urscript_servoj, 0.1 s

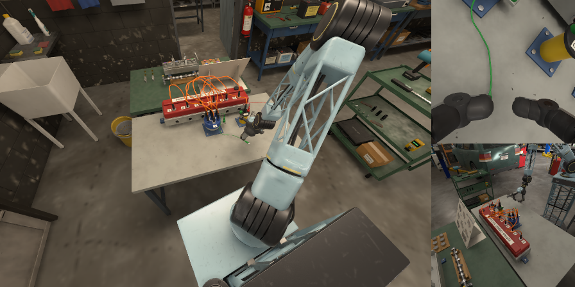R joints 58 43 19 131 -18 -19 31, 554 -332 140, 52 -9 -85, 41 -85 34, 19, tips 0 -23 158, 30 125 157, 0 20 160, -30 125 156. Torso joints 636. Base. Camera 5 170 978, 53 -27 -81, -45 -89 0
servoj([1.0162, 0.7441, 0.3331, 2.2872, -0.3074, -0.3266, 0.5434])
rq_move(223)
set_thumb([0.000, -0.023, 0.158])
set_index([0.030, 0.125, 0.157])
set_middle([0.000, 0.020, 0.160])
set_ring([-0.030, 0.125, 0.156])
set_torso([0.636])
set_base([0.000, 0.000, 0.0000])

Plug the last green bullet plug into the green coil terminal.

servoj([0.8492, 0.7138, 0.2034, 2.2214, -0.1683, -0.1610, 0.5512])
rq_move(222)
set_thumb([0.000, -0.022, 0.158])
set_index([0.030, 0.124, 0.157])
set_middle([0.000, 0.021, 0.160])
set_ring([-0.030, 0.125, 0.157])
set_base([0.000, 0.000, 0.0002])
